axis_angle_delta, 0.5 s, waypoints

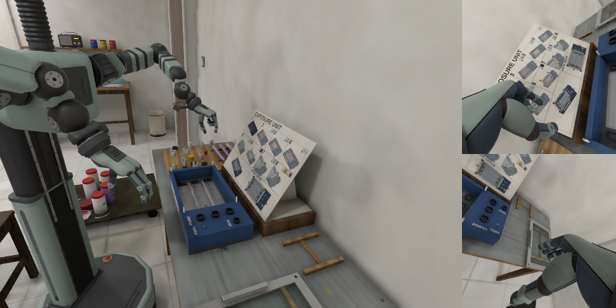R 443 -250 1059, 0 0 -100, 100 1 0, 81, tips 13 -8 104, 18 87 105, 3 87 105, -11 87 102. L 504 266 1042, 20 -3 -98, -97 11 -20, 23, tips 13 -14 104, 13 -63 105, 6 -37 62, -8 -33 55. Base. Camera 741 -670 1376, -14 90 -42, 98 17 4

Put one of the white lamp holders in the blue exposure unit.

right position: 0.0 0.0 0.0; rotation: 0.85 -0.46 -0.26 0.1; thumb: 0.0 0.0 0.0; index: 0.0 0.0 0.0; middle: 0.0 0.1 0.0; ring: 0.0 0.0 0.0
left position: -8.4 7.5 -15.3; rotation: -0.13 -0.89 -0.44 7.6; gripper: 2.2; thumb: -0.1 0.0 0.0; index: 0.0 -0.1 0.0; middle: 0.0 0.0 0.0; ring: 0.0 0.0 0.0
base: 0.0 0.0 0.0
